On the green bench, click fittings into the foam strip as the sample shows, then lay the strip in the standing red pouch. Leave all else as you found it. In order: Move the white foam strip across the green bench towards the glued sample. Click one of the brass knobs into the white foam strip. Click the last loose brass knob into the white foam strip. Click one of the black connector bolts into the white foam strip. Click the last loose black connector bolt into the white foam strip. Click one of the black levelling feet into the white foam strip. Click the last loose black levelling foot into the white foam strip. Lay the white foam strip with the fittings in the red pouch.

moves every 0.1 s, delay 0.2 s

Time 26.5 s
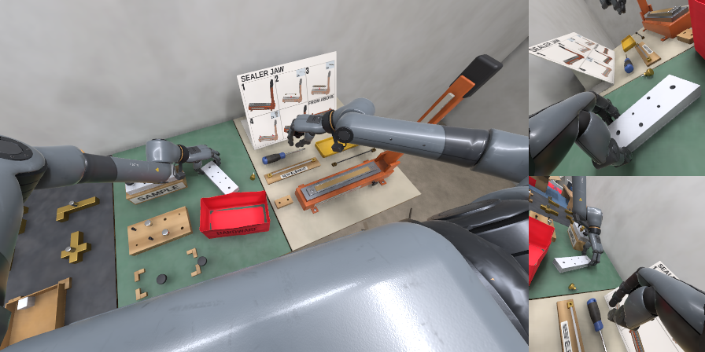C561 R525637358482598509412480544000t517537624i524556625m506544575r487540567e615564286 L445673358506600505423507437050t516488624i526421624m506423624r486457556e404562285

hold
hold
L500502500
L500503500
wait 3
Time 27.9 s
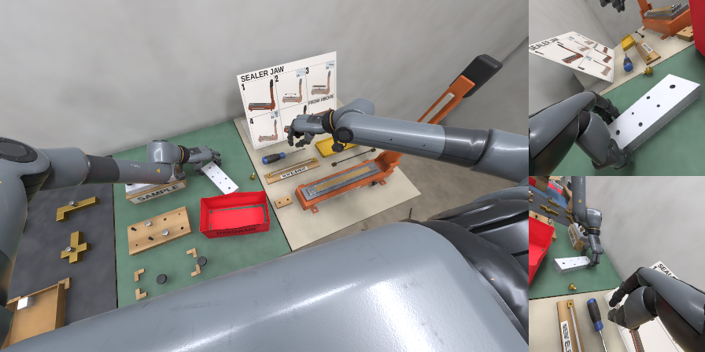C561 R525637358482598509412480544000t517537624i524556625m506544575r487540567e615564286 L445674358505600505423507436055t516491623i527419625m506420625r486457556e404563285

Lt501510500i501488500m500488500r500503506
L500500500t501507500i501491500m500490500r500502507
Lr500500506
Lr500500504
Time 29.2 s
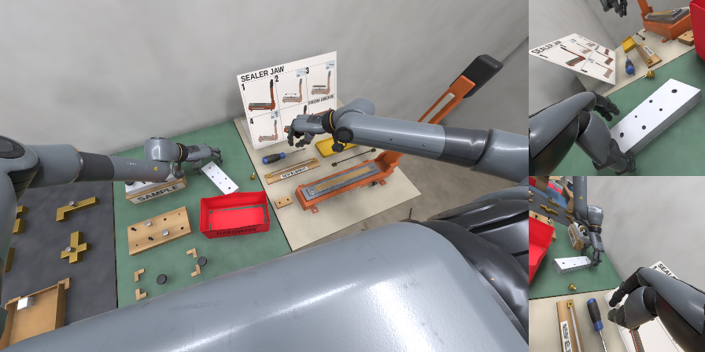C561 R525637358482598509412480544000t517537624i524556625m506544575r487540567e615564286 L445668358506600505423507437076t517500624i528407625m506407625r487460567e402558284

L500490499
hold
hold
L500500500
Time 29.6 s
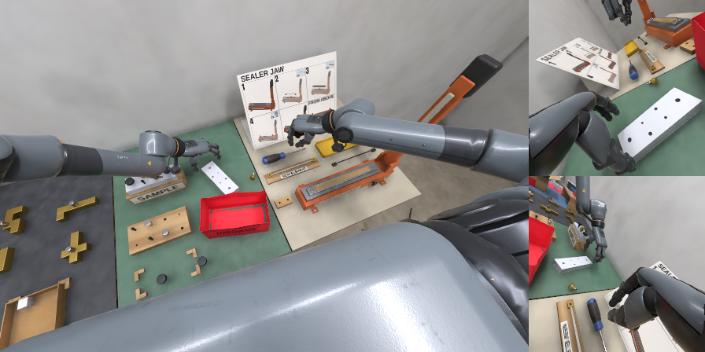C561 R525637358482598509412480544000t517537624i524556625m506544575r487540567e615564286 L445663357506600505423507436076t517500624i528407625m506407625r487460567e401554284

hold
Lm500501500
Lt500503500i501496500m500513497
Lt500508500i501492500m500535483
Lt500511499i501490499m500541465
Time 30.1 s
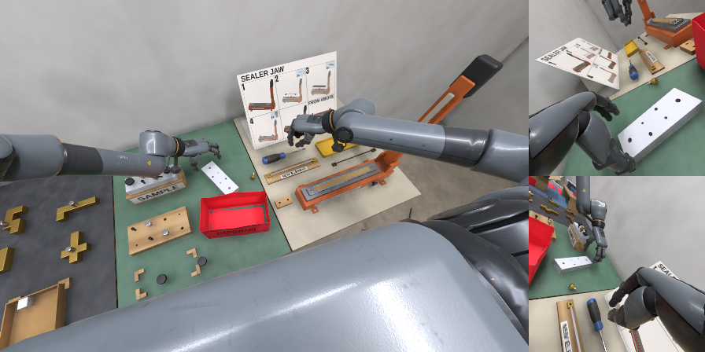C561 R525637358482598509412480544000t517537624i524556625m506544575r487540567e615564286 L445663358506600505423507437075t517500624i528406625m506412624r487460567e401554284

Lt500509498i501493499m500531457
hold
hold
Lm500501496
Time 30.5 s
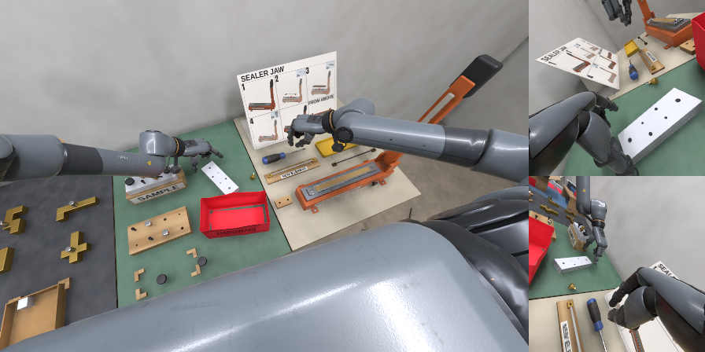C561 R525637358482598509412480544000t517537624i524556625m506544575r487540567e615564286 L445663357506600505423507437070t517511622i529395624m506455579r487460567e401554284

Lt500501500
hold
hold
L500493500t500499500i500501500
L498484500500499500500t500494502i499506501
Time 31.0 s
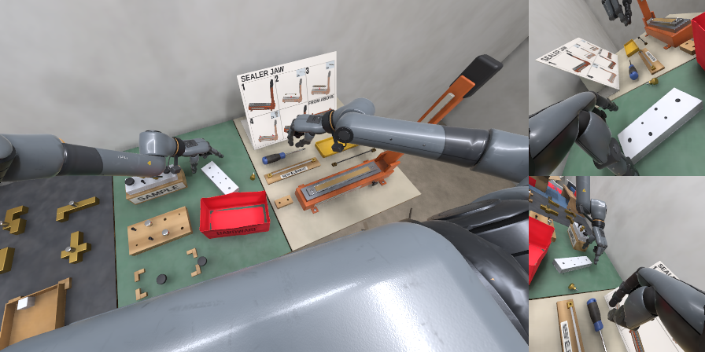C561 R525637358482598509412480544000t517537624i524556625m506544575r487540567e615564286 L445663357506600505423507437071t517513622i529395624m506456575r487460567e401554284

L493474500500496501500t500489502i499511501
L488468500500492501500t500485501i499509499
L481470501500487502500t500487500i499507499
L476477501500484503500t500490499i499507499
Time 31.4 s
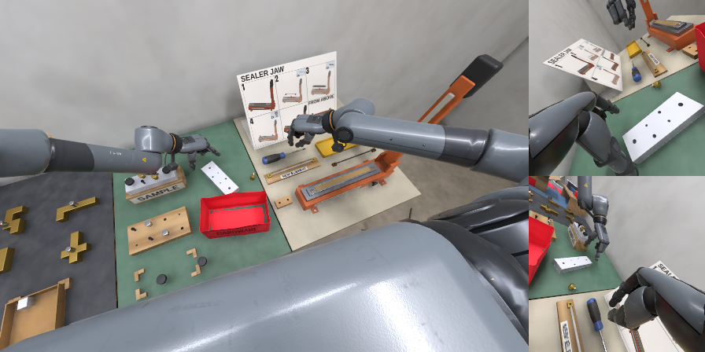C561 R525637358482598509412480544000t517537624i524556625m506544575r487540567e615564285 L443655357504600505426507433057t517505624i528406626m506456575r487460567e396545281

L474486501500483503500t500490500i499511500
L473492501501482503500t500487500i499511500
L473496501501482504500t500494500
L472498501500482504500t500492499i499508499m500500498r500500499
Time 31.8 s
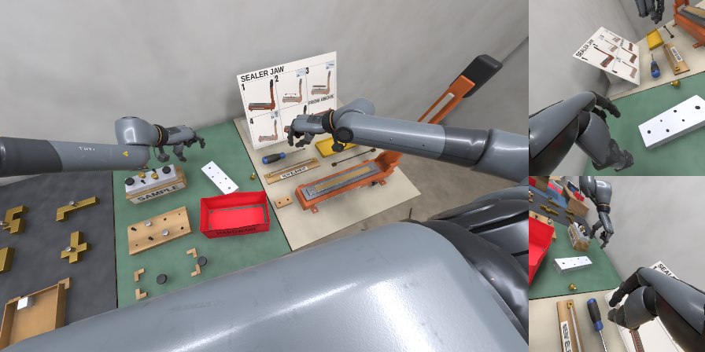C561 R525637358482598509412480544000t517537624i524556625m506544575r487540567e615564286 L433646358499600506444504417036t517490624i527418625m506456575r487460567e387546271

L473499501500483504500t500503500i500502500m500500499r500501500
L474500501501483504500t500499500i500503500r500500501
L474500502501482503500t500496500i499506500r500499500
L474499501501482503500t501479496i498520495m500500498r500500498
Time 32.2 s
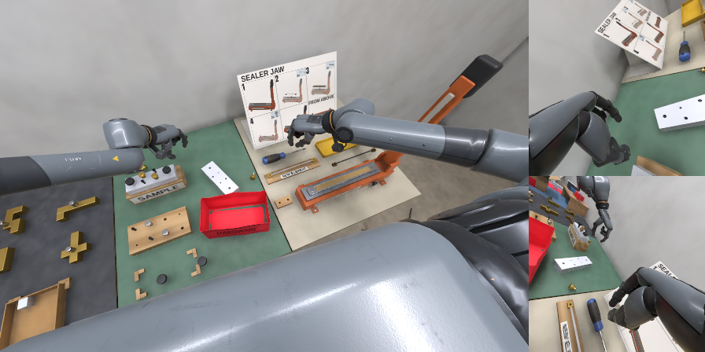C561 R525637358482598509412480544000t517537624i524556625m506544575r487540567e615564286 L420645359492600505469502405027t517484623i526425625m506456574r487460566e382551263

L473499501501483504500t500499500i500501500m500500501r500501500
L473499501501483504500t500505501i501493501r500500501
L474499502500482504500
L474499502500482504500
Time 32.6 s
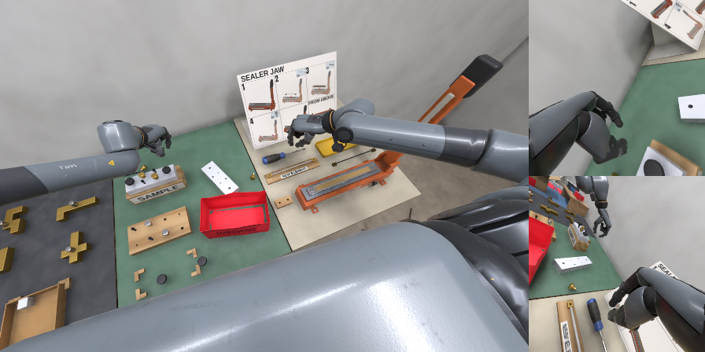C561 R525637358482598509412480544000t517537624i524556625m506544575r487540567e615564286 L408645359486599503495503400014t517475622i525434624m506456574r487460566e381555260

L474500501501483504500t500501500
L473501501501483504500e502503503
L473503502501482503500e504504506
L474505502500482503500e506506509
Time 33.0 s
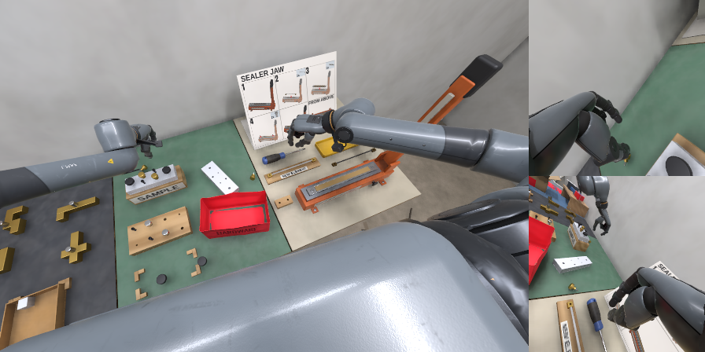C561 R525637358482598509412480544000t517537624i524556625m506544575r487540567e615564285 L396644360480598499523504403023t517481624i526427625m506456575r487459567e381556261

L474511502500483504500
L475516502501483504500
L478524501501485503500
L482529501500488503500
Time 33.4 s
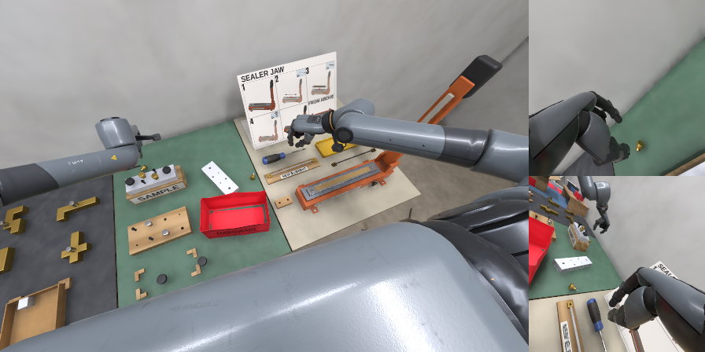C561 R525637358482598509412480544000t517537624i524556625m506544575r487540567e615565286 L382649361476597493551507414023t517481623i526427625m506456575r487459567e384561265

L488532500500493502500
L494531500500496501500e514519509
L498524499
L500514500501500501500
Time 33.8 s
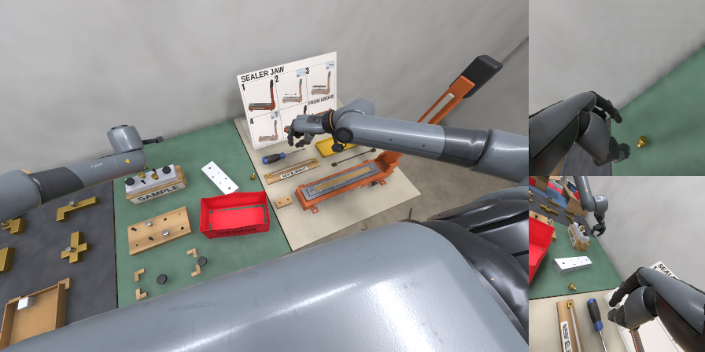C561 R525637358482598509412480544000t517537624i524556625m506544575r487540567e615565285 L377661361475596490561508421023t517481623i526427625m506456575r487459567e391571269

L501508500
L500504500
hold
hold
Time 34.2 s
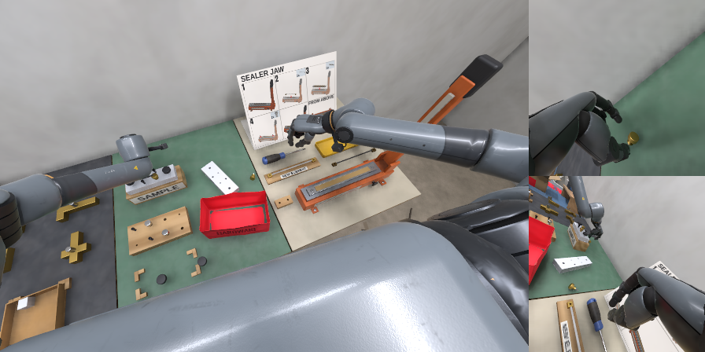C561 R525637358482598509412480544000t517537624i524556625m506544575r487540567e615564286 L376667361474596490562509422023t517481623i526427625m506456575r487459567e393574270

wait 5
L500500499
hold
hold
hold
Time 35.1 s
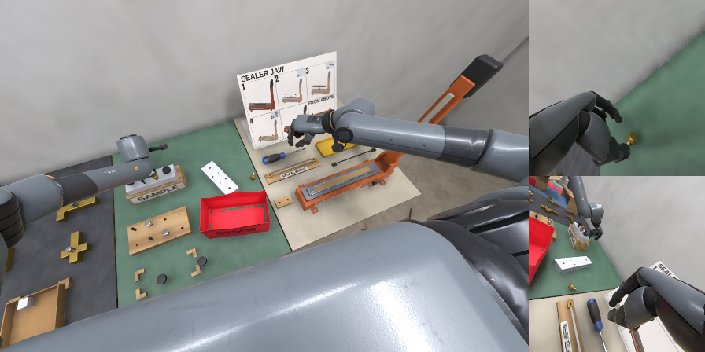C561 R525637358482598509412480544000t517537624i524556625m506544575r487540567e615564286 L376667361474596490562509422023t517481623i526427625m506456575r487459567e393574270

L499501500500498500500
L499504499500496500500
L500507499500493500500
L500509499500491500500
L500511499500491500500
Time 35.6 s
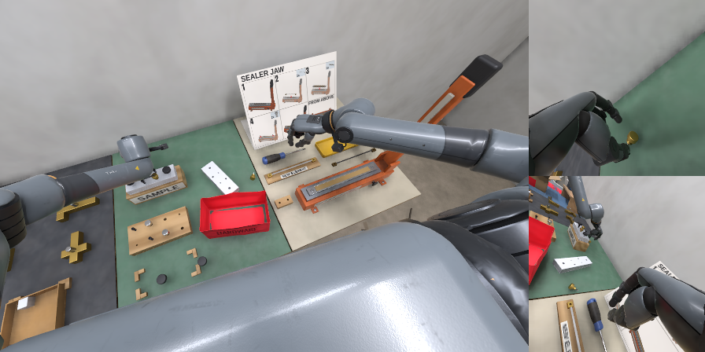C561 R525637358482598509412480544000t517537624i524556625m506544575r487540567e615564286 L376669361475596489565509425023t517481623i526427625m506456575r487459567e395575271

L500512499500493500500
L500511499
L500510499500499501500
L500506499
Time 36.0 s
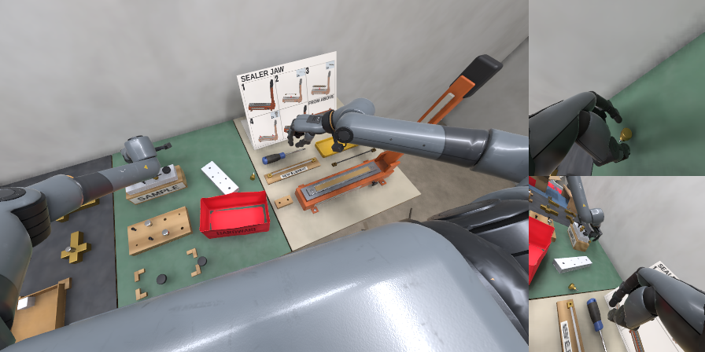C561 R525637358482598509412480544000t517537624i524556625m506544575r487540567e615564285 L376674360477596486573508433023t517481623i526427625m506456575r487459567e400580273

L500502500500500500500
hold
hold
Lt500495500i500504500
